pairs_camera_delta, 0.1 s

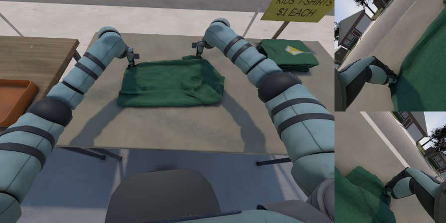R 168 -299 659, -2 47 88, -2 -88 47, 0, tips 13 33 105, 18 42 105, 3 40 106. L -177 -238 617, -2 47 88, -3 88 -47, 0, tips 13 -34 106, 18 -43 106, 3 -41 106. Base. Head -6 49. Camera 454, 2 -47 -88

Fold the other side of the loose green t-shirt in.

R: position x=+0 y=+0 z=-1 rotation rx=-0.1 ry=-0.1 rz=+0.0 grip=+1 thumb thumb_x=+5 thumb_y=+37 thumb_z=-24 index index_x=-3 index_y=-25 index_z=-15 middle middle_x=+2 middle_y=-15 middle_z=-9 | L: position x=-1 y=+0 z=+2 rotation rx=-0.1 ry=-0.1 rz=+0.0 thumb thumb_x=+6 thumb_y=-42 thumb_z=-26 index index_x=-4 index_y=+27 index_z=-16 middle middle_x=+2 middle_y=+13 middle_z=-9 | base forward=+0 left=+0 turn_left=+0.0 | head pan=-0.1 tilt=+0.0
